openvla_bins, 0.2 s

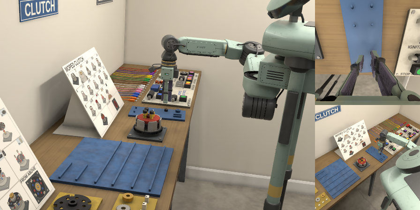R 38 -30 1739, -6 95 31, 15 -30 94, 20. Base. Camera 1426, 6 -94 -32

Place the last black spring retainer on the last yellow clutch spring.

131 132 139 129 134 131 42 128 128 128
